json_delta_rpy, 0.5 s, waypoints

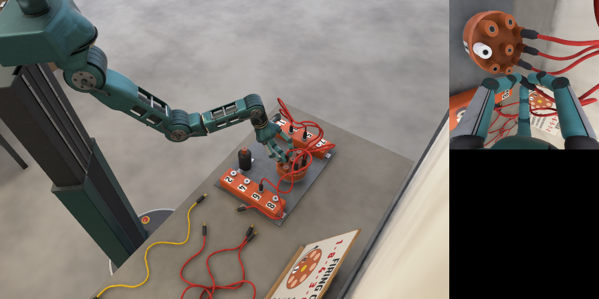R 648 -14 173, 53 -49 -69, 21 -72 66, 15, tips 0 -15 154, 14 8 151, -15 8 152. Base. Camera 455 -794 1180, -2 64 -77, 100 -6 -8

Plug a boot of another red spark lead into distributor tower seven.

{"arm": {"position": {"x": 1.6, "y": -0.4, "z": -0.6}, "rotation": {"roll": 0.0, "pitch": -0.2, "yaw": 0.1}, "grip": 0.00, "thumb": {"thumb_x": 0.0, "thumb_y": 0.7, "thumb_z": -0.2}, "index": {"index_x": -10.5, "index_y": -4.7, "index_z": -5.0}, "middle": {"middle_x": 11.5, "middle_y": -6.3, "middle_z": -6.1}}}
